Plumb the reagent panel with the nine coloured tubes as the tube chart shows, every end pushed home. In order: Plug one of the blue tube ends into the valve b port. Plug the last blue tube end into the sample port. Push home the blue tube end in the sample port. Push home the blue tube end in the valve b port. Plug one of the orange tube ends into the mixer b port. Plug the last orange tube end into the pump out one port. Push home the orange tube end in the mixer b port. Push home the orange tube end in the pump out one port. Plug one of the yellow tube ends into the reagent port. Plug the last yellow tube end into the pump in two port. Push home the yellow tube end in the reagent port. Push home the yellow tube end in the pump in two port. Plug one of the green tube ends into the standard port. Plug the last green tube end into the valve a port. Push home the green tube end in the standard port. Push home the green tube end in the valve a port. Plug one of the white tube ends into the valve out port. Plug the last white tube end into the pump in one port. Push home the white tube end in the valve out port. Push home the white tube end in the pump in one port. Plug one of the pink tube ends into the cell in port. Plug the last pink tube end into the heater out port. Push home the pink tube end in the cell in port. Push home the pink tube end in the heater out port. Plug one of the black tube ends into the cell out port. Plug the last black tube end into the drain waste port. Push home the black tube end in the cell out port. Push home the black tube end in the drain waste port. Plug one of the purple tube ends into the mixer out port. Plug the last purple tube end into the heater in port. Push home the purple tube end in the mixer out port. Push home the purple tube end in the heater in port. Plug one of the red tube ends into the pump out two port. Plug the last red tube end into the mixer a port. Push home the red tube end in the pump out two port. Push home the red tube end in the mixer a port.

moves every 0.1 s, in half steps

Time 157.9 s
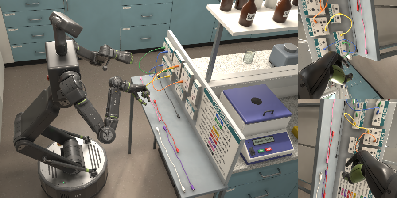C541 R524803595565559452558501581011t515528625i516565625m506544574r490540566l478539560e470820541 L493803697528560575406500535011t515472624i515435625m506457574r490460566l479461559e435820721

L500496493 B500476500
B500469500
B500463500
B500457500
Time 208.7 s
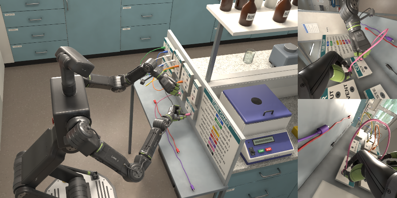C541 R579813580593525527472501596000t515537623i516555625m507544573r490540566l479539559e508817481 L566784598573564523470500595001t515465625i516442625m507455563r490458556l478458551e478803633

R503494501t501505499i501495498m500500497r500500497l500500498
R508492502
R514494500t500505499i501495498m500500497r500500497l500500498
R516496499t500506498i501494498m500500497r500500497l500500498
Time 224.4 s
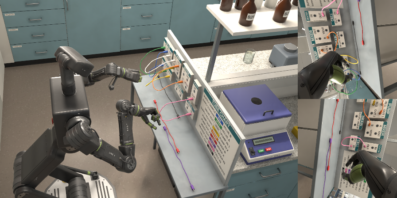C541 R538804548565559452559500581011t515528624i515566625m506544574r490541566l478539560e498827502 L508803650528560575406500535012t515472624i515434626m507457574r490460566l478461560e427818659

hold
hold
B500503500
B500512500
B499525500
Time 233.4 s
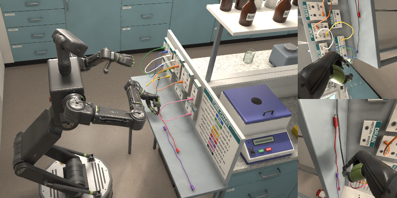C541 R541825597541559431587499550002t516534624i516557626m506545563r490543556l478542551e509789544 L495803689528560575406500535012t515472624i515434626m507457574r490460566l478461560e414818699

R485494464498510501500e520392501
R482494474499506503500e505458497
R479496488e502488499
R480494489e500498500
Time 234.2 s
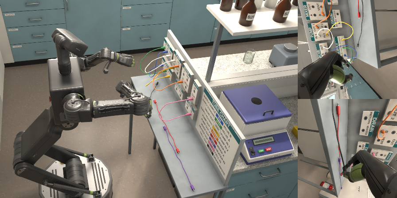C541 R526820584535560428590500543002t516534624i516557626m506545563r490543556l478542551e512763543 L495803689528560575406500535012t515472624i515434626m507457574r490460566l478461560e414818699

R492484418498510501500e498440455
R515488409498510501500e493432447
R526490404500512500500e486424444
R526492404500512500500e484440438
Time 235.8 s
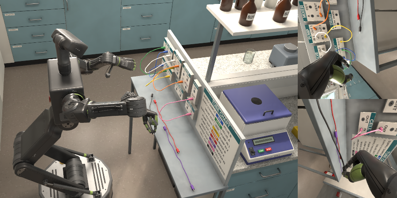C541 R533817552524560424595501531002t516534624i516557626m506545563r490543556l478542551e508744519 L499807682524560576405500530012t515472624i515434626m507457574r490460566l478461560e420821695

L538542414500482500500
L539546408502480499500
L539546408502480499500
L540546410500482500500
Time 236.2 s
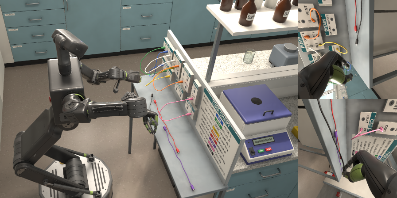C541 R533817552524560424595501531002t516534624i516557626m506545563r490543556l478542551e508744519 L507817663513560579401500516012t515472624i515434626m507457574r490460566l478461560e436828678

L541546411500482500500e550524407
L547544424502484499500e540518414
L556538444501488497500
L572528477499492498500
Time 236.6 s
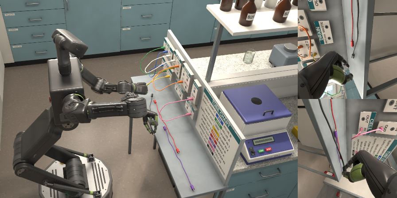C541 R533817551524560424595501531002t516534624i516557626m506545563r490543556l478542551e508744519 L518827648504559581400500505012t515472624i515434626m507457574r490460566l478461560e446832660

L581520505499496498500
L578514519498500497500
L564510522
L536504517
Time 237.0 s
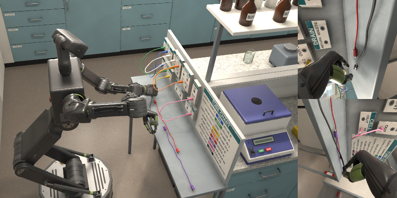C541 R533817551524560424595501531002t516534624i516557626m506545563r490543556l478542551e508744519 L534830651504559580400501504012t515472624i515434626m507457574r490460566l478461560e452828657

L510498508
hold
hold
hold
hold
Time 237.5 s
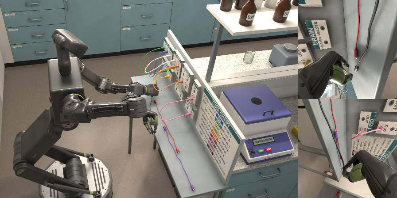C541 R533817551524560424595501531002t516534624i516557626m506545563r490543556l478542551e508744519 L534830651504560580400502504012t515472624i515434626m507457574r490460566l478461560e453828657

L498498504
L499498506
hold
hold
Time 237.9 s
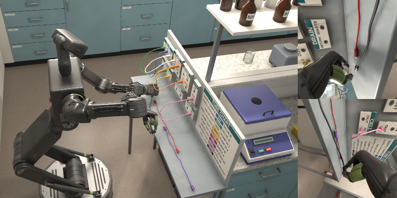C541 R533817551524560424595501531002t516534624i516557626m506545563r490543556l478542551e508744519 L535830652504560580400502504012t515472624i515434626m507457574r490460566l478461560e452828657

hold
L496510498500502500500
L495522496500504500500
L495526496498504501500
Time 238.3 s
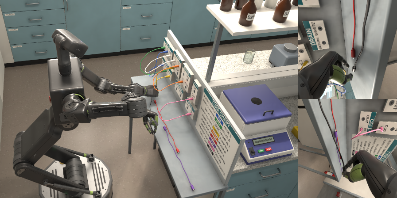C541 R533817551524560424595501531002t516534624i516557626m506545563r490543556l478542551e508744519 L534833652506560580400501506012t515472624i515434626m507457574r490460566l478461560e451829658

L496522498
Rt499513496 L497516499
L498510501
L498504501
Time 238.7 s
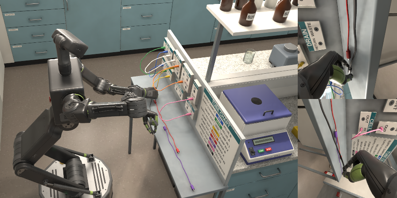C541 R533817551524560424595501531002t514534624i516557626m506545563r490543556l478542551e508744519 L534837651506560580400501507012t515472624i515434626m507457574r490460566l478461560e450830658

hold
hold
hold
Rt502513496 Lt500495500i500505500
hold
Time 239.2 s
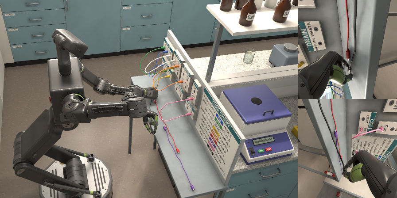C541 R533817551524560424595501531002t514534624i516557626m506545563r490543556l478542551e508744519 L534837651506560580400501507011t515472624i515435626m507457574r490460566l478461560e449830658

Li500506500
Lt501496500i501506500
Lt501496500i501506500
Lt500498500i500503500
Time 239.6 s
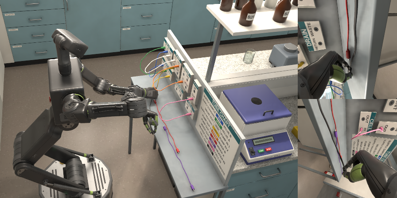C541 R533817551524560424595501531002t514534624i516557626m506545563r490543556l478542551e508744519 L534837651506560580400501507003t515467625i516441626m507457574r490460566l478461560e449830658

Lt500494499i501507498m500500499r500500499
Lt501489497i502513496m500500497r500500497l501499498
Lt502485495i503516494
Rt503513496 Lm500500497r500500497l501499497
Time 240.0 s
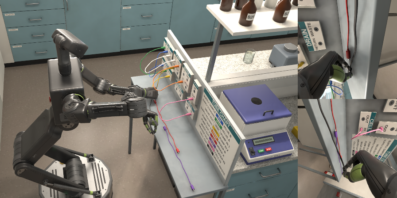C541 R533817551524560424595501531002t514534624i516557626m506545563r490543556l478542551e508744519 L534837651506560580400501507002t515466625i516443626m507456572r490460564l479461558e449830658

L497496499500502500500m500500497r500500497l501500497
L497488499500504500500m500500497r500500497
L493476497500510500500m500500497r500500497l500500498
L487464495500522500500m500500497r500500497l500500498
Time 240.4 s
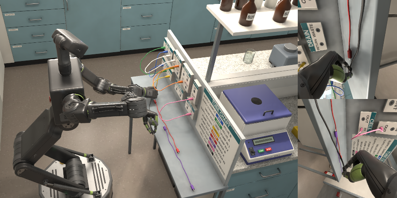C541 R533817551524560424595501531002t515534624i516557626m506545563r490543556l478542551e508744519 L534834651509560579401501510002t515466624i516443626m507456569r490460561l479461555e449830659

L483458492500528500500
L483458492500530500500m500500497r500499497l500499498e488492540
L487468495500524500500
Lm500500497l500499498
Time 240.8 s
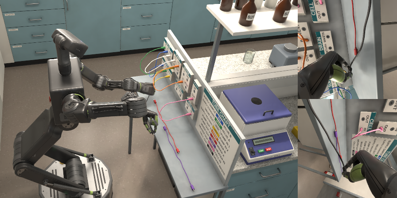C541 R533817551524560424595501531002t515534624i516557626m506545563r490543556l478542551e508744519 L532827649525560576405501530002t515466624i516443626m507456565r490460558l478460553e447829666

L497496499
Lm500499498r500499499l500499499
hold
hold
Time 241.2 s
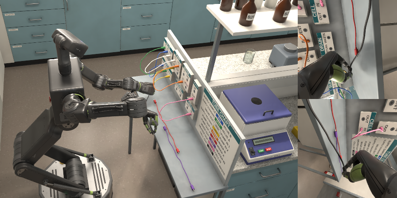C541 R533817551524560424595501531002t515534624i516557626m506545563r490543556l478542551e508744519 L532826649525560576405501531002t515466624i516443626m507455563r490459557l478459551e447829666

Lr500498499
R497496502500498500500 L494496499
R495494506500486500500 L480494492500498500500
R491490511500470500500 L461492483500494500500
R489488515500458500500 L444488475501490502500
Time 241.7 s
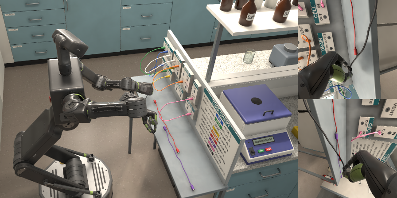C541 R533817553533560427591501541002t515534624i516557626m506545563r490543556l478542551e507743517 L528826647524560576404501529002t515466624i516443626m507455563r490457556l478458551e446830665

R486486519500450500500 L436484471501492502500
R484486526500446500500e485496450 L440476469501502502500
R482486534500446500500e487516439 L449466472501516502500
R482486541501448502500e487530439 L464456476501532502500
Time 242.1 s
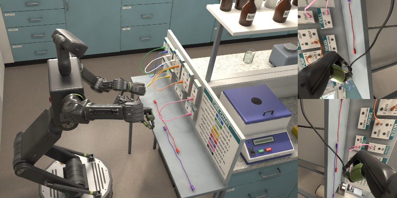C541 R531814559558560444569501573002t515534624i516557626m506545563r490543556l478542551e504742507 L515821641525560576405500531002t515466624i517443626m507455563r490457556l478458551e444831663

R483486543501452502500e486536441 L475450478501544502500
R486486539500458500500e487532453 L484450484500544500500
R488490532500466500500e488528462 L489458488498536501500
R492492520500480500500e493516476 L493474493498522501500
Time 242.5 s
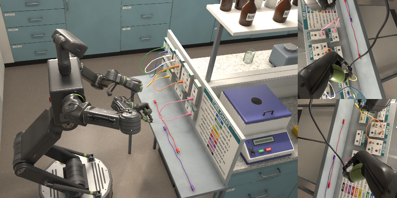C541 R529811568572560465543501590002t515534624i516557626m506545563r490543556l478542551e502749497 L513811636546560565419499558002t515466624i517443626m507455563r490457556l478458551e445829669

hold
hold
hold
hold
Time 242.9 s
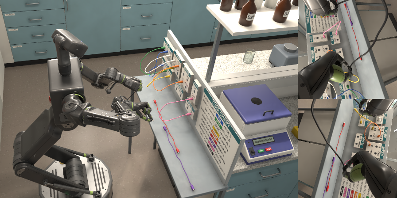C541 R529811569573560467540501592002t515534624i516557626m506545563r490543556l478542551e501749496 L513810636548560563421499561002t515466624i517443626m507455563r490457556l478458551e445829669

hold
R498500501
hold
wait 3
R497496502e502516492
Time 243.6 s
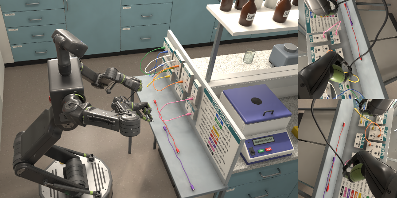C541 R529812569573560467540501591002t515534624i516557626m506545563r490543556l478542551e501750496 L513810636548560563421499561002t515466624i517443626m507455563r490457556l478458551e445829669

Re502546482
Re500566476
R498500501e500572478
Re498572482
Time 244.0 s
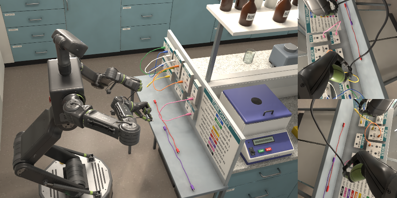C541 R528811569573560467540501591002t515534624i516557626m506545563r490543556l478542551e502762492 L513810636548560563421499561002t515466624i517443626m507455563r490457556l478458551e445829669

R498498501502500499500e493568486
Re491566487
R497496502e491564494
R498496501500500500500e489564498
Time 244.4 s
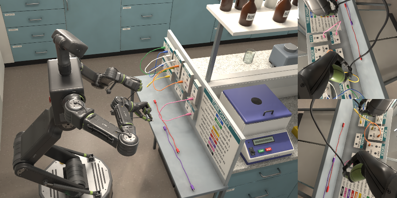C541 R529811569573560467541501591002t515534624i516557626m506545563r490543556l478542551e500776490 L513810636548560563421500561002t515466624i517443626m507455563r490457556l478458551e445828669

Re486570497
R498498501e485570503
Re483568507
Re482568510
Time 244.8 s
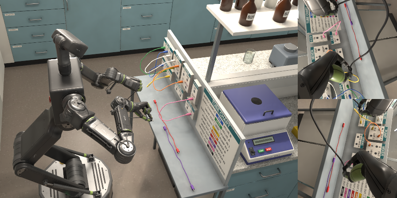C541 R529811569573560467540501591002t515534624i516557626m506545563r490543556l478542551e497791490 L513810636548560563421499561002t515466624i517443626m507455563r490457556l478458551e445829669

Re479570512
R497498502e478570520
R497496502502500499500t503514496i502487495e473572524
Re469574526
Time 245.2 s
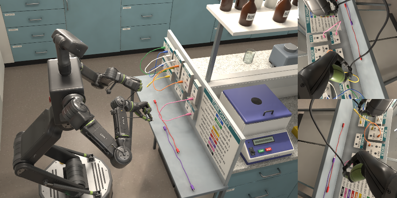C541 R529811569573560467540501591002t515534624i516557626m506545563r490543556l478542551e492806494 L513810636548560563421499561002t515466624i517443626m507455563r490457556l478458551e445829669

Re467572533
Re464572539
Re461570546
Re457570554
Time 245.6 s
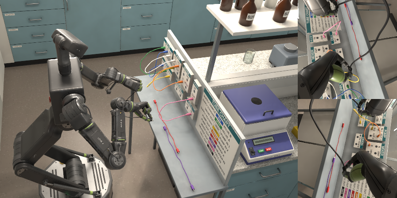C541 R529811569573560467540501592002t516534625i516557626m506545563r490543556l478542551e484821502 L513810636548560563421499561002t515466624i517443626m507455563r490457556l478458551e445829669

Re454566561
Re453560566
Re453552566
hold
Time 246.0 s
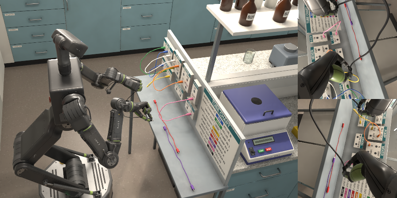C541 R528812569573560467540501592002t516534625i516557626m506545563r490543556l478542551e474835515 L513810636548560563421499561002t515466624i517443626m507455563r490457556l478458551e445829669

R499496498e489508515
Re498502504
hold
hold
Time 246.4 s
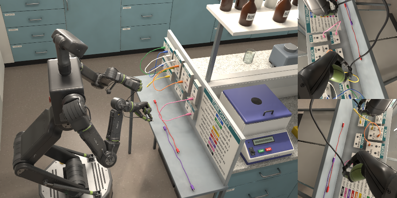C541 R529811569573560467540501591002t516534625i516557626m506545563r490543556l478542551e472836517 L513810636548560563421499561002t515466624i517443626m507455563r490457556l478458551e445829669

R493498515500484500500 L511498488500506500500
R489498530500466500500 L526498475500514500500
R488496540500454500500 L535498469500516500500
R487496545500446500500 L531498471500516500500
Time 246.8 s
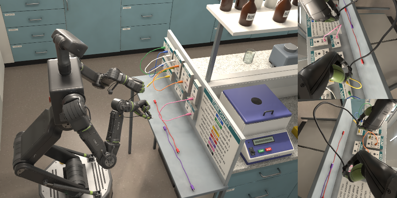C541 R527811575578560483520502598002t516534625i516557626m506545563r490543556l478542551e473835513 L518810632553560560426499567002t515466624i517443626m507455563r490457556l478458551e447828668

R489496551502442499500t500514495 L518498483
R496496554503446501500 L504498495499504498500
R518496555501458502500
R546496556500474500500e536484528
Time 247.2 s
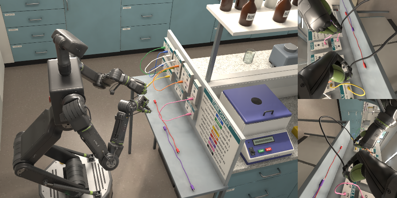C541 R528811588578561513483501599002t515534624i516557626m506545563r490543556l478542551e477831509 L520810629556560557429499570002t515466624i517443626m507455563r490457556l478458551e448827668

R572498552500486500500e540484541
R591498544e544478543 L498498501
R601496535e544472540
R602496529e543470538
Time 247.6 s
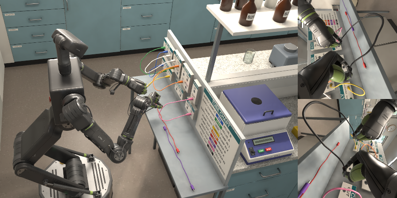C541 R547811597577561517477501597002t515534624i516557626m506545563r490543556l478542551e486826519 L521810630556560557429500570002t515466624i517443626m507455563r490457556l478458551e448827668

R601496513e538468527
R593498494
R583496480
R571498473t501513496i502486495
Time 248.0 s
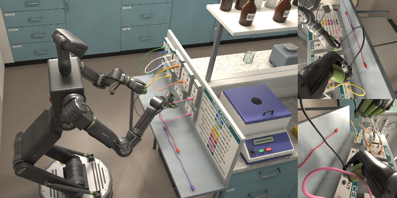C541 R568811597577561517477501597002t515534624i516557626m506545563r490543556l478542551e494819523 L521810629556560557429500570002t515466624i517443626m507455563r490457556l478458551e448827668

R553498478
R536496490
R516496499
hold
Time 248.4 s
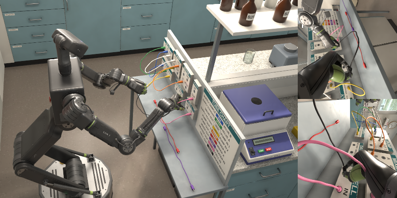C541 R576811594577561517477501597002t515534624i516557626m506545563r490543556l478542551e497815523 L520810629556560557429500570002t515466624i517443626m507455563r490457556l478458551e448827668

hold
hold
hold
R504498499499494498500
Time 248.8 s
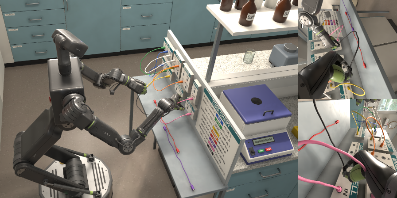C541 R576811595577561518477501597002t515534624i516557626m506545563r490543556l478542551e497815523 L520810629556560557429500570002t515466624i517443626m507455563r490457556l478458551e448827668

R511498498499488498500
R511498498499490498500
R507498500
R506498501500498500500
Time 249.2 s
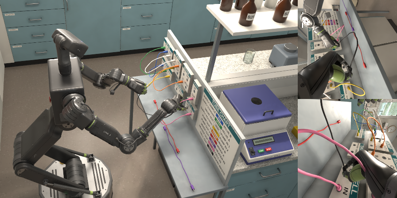C541 R579811594577560522472502596002t515534624i516557626m506545563r490543556l478542551e498813523 L521810629556560557429500570002t515466624i517443626m507455563r490457556l478458551e448827668

R506496501
R503496501
R503498501
hold
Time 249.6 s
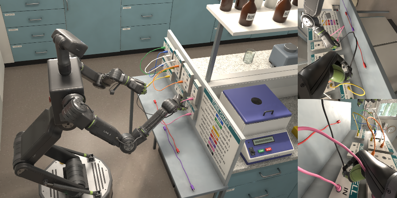C541 R579811595576561522471502596002t515534624i516557626m506545563r490543556l478542551e498813524 L520810629556560557429500570002t515466624i517443626m507455563r490457556l478458551e448827668

R502498499502500499500
hold
hold
hold
hold
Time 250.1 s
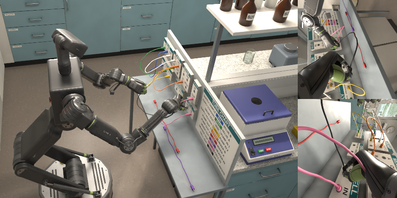C541 R579811595576560523471501596002t515534624i516557626m506545563r490543556l478542551e498813524 L520810629556560557429500570002t515466624i517443626m507455563r490457556l478458551e448827668

R506498501
R510498500500498500500t502522492i504477490r500500501l500500501
R510496500t504533484i507467482m500500501
R513498501499498498500t504535483i507465480
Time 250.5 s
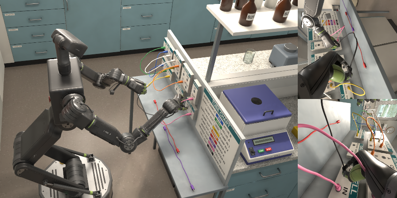C541 R580811595576561524469501595000t516535624i517556626m506545563r490542557l478542551e499812524 L520810629556560557429500570002t515466624i517443626m507455563r490457556l478458551e448827668

R514500500499498498500m500500499r500501500
R514500500499498498500m500500499
Rt503535483i507465480l500500499
Rr499500499
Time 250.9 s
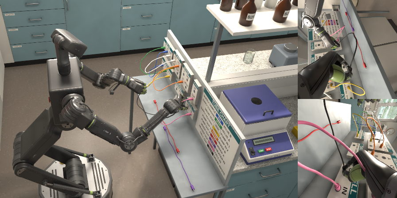C541 R580811595576561525468502595000t516536624i516556626m507545563r490543556l478542551e500811525 L520810629556560557429500570002t515466624i517443626m507455563r490457556l478458551e448827668

R512502499502500499500
hold
hold
hold
R507500500
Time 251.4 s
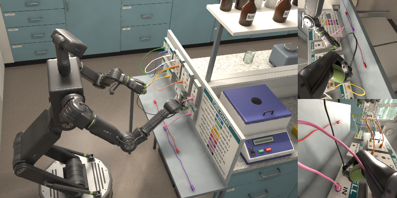C541 R580811595575560526467501594000t516536624i516556626m507545563r489543556l478542551e500811524 L520810629556560557429500570002t515466624i517443626m507455563r490457556l478458551e448827668

R502498499500500500500t502526489i505474487m500500502r500499502l501500501
R499498498501500497500t500509497i501492496m500500504r500499504l501498505
R497500499501500494500t499496500i499506500m500497508r501497507l501497506
R489502495506502484500t499494500i499508500m500499509r501498508l501498505
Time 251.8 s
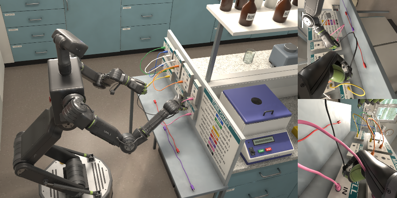C541 R580811595577558526467501594002t516534624i516559625m507543569r490541561l478539555e499812524 L521810630556560557429500570002t515466624i517443626m507455563r490457556l478458551e448827668

R479504495509504474500t499494500i499508500
R473508492512506468500i499505500l501500502
R471506493511506466500t500499500i500501500m500500502
R473506492511506466500l500500502
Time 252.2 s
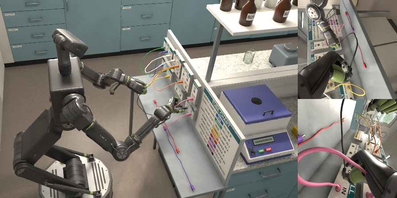C541 R575812593589537527471501596010t515529624i515565625m507543574r491540565l479539558e490822518 L520810629556560557429500570002t515466624i517443626m507455563r490457556l478458551e448827668

R478504493508504470500
R488504496505502482500
Rl500500501
hold
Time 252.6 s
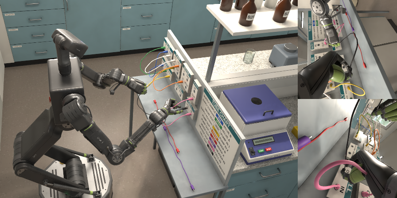C541 R574812592593526526472502596009t515529624i515564625m507543574r491540565l479539559e483827515 L520810629556560557429500570002t515466624i517443626m507455563r490457556l478458551e448827668

hold
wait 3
R497496502
hold
hold
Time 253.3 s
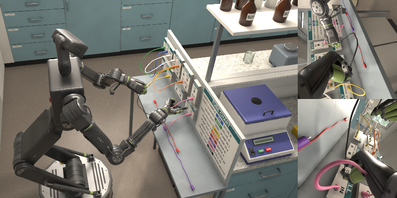C541 R573812593593526526472502596009t515529624i515564625m507543574r491540565l479539560e484827516 L520810629556560557429500570002t515466624i517443626m507455563r490457556l478458551e448827668

hold
R501502502t500504500i501495500
R505504504
R505502504i500495500
Rt500503500i500496500
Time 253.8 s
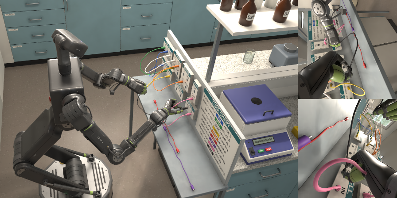C541 R574813593593526526472502596004t515533624i516560625m507543575r491540565l479539560e484827516 L520810629556560557429500570002t515466624i517443626m507455563r490457556l478458551e448827668

Rt500503500
hold
R501494502i501496499m500500499
R507490503t500506498i501492497m500500497r499500498l500501498e506498513
